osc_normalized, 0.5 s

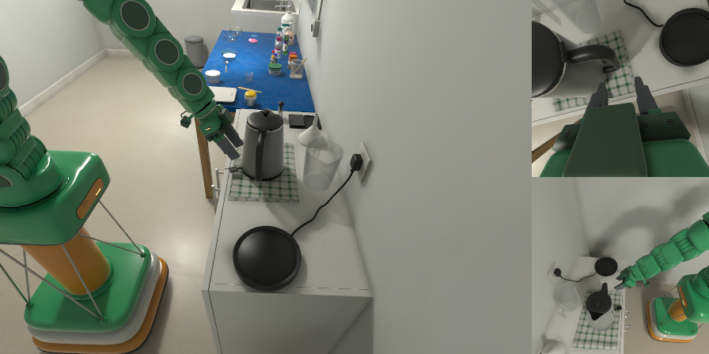R 634 87 178, 55 -6 -83, -10 -99 0, 50. Camera 705 -526 641, 3 73 -68, 100 1 5

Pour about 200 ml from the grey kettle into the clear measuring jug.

[0.130, 0.014, -0.074, -0.010, -0.065, 0.000, -0.06]
